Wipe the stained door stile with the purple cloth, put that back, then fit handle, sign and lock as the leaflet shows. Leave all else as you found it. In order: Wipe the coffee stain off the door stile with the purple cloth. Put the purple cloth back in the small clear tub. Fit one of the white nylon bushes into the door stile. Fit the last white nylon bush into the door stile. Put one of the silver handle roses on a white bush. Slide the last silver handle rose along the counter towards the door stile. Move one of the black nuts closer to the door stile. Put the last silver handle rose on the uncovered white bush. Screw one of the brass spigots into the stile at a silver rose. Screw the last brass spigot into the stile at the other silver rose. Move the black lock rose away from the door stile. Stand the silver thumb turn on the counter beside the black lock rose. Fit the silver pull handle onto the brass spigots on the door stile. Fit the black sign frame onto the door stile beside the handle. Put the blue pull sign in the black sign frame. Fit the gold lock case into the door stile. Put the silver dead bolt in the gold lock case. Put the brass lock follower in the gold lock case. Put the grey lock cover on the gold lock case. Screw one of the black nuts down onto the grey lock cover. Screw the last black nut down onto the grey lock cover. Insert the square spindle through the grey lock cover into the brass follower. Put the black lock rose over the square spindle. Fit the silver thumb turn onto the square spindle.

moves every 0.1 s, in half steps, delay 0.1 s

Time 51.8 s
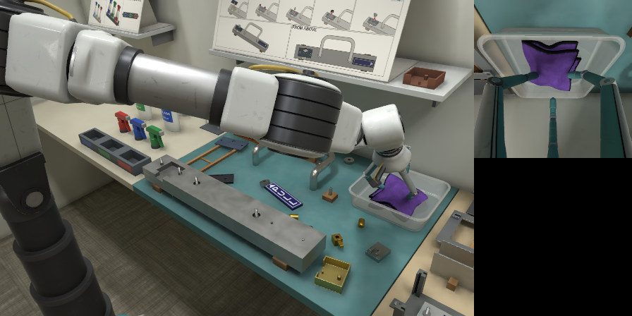C531 R597649452539583540466472590070t500458700i536521699m464521699e514549359

R479430482
R473416476
R471408472
R473418476
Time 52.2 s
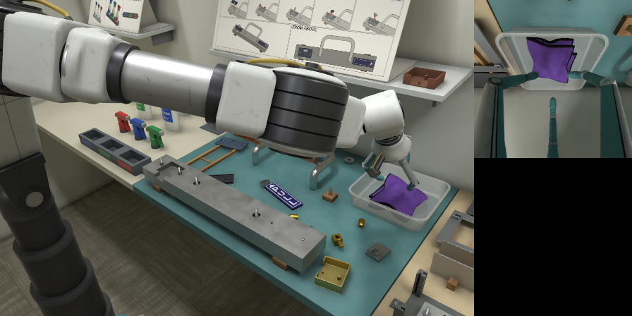C531 R594638448539583540466472590070t500458700i536521699m464521699e513543350

R479436482
R486462492
hold
hold
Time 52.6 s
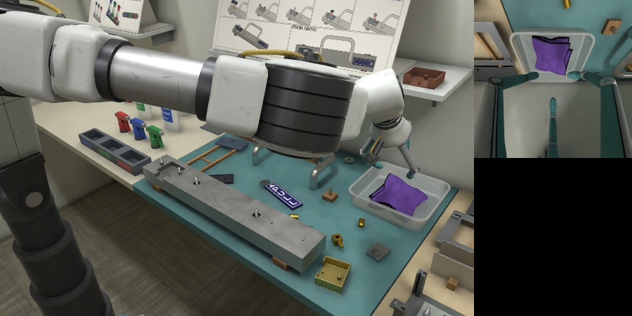C531 R591629446539583540466472590070t500458700i536521699m464521699e512540345

hold
R480484497498500501500t500503500i498499500m502499500
R461474496497500504500t500509500i493496500m507496500
R424474507491500509500t500512500i490494500m510494500e498482488
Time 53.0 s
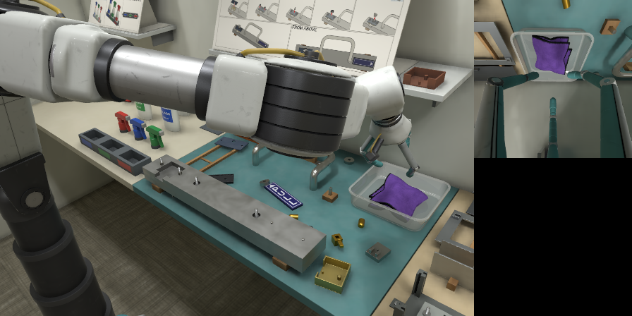C531 R591628446538583540466472590069t500459700i536521699m464521699e512539345

R393482522486500512500t500512500i490494500m510494500e502484499
R370490537482500517500t500511500i490494500m510494500
R359494543480500518500t500506500i496498500m504497500
R356494542479500520500t500504500i496498500m504498500
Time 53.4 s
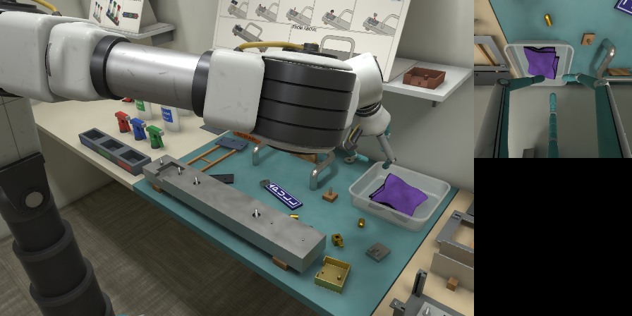C531 R576625448534587535467476591040t500475700i524514699m477513700e512537343

R356494540479500520500t500503499i497498499m504498499
R356494542479500520500t500509497i489494497m511494497
R356496542479500520500t500501500i499499500m501499500e515500558
R356496542479500520500t500497501i501501501e516498562
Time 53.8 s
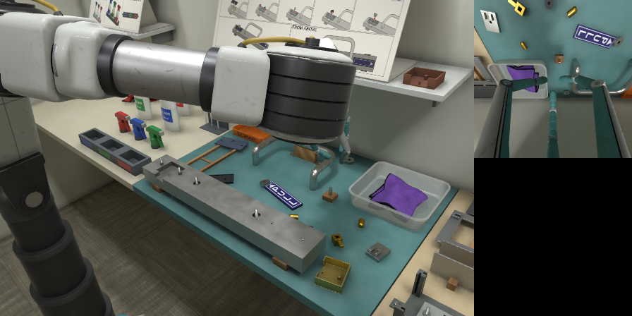C531 R549625455522595524470484594020t500484698i515509698m486508698e514537352

R358496541479500520500e515498569
R358496541478500519500
R358496541478500519500
R361496542480500518500
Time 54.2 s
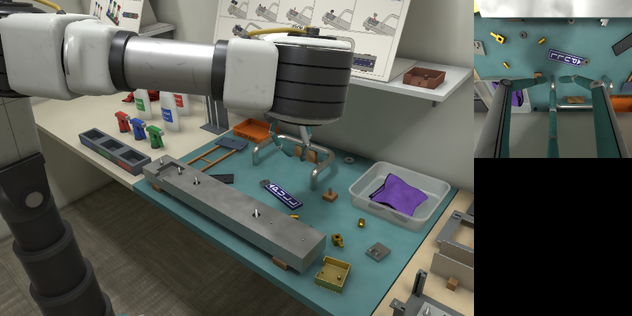C531 R526625461512599512472491596029t500479699i518511699m482510699e516537364

R364496540481500519500
R387496534484500516500
R413498525489500513500e500500555
R449498514
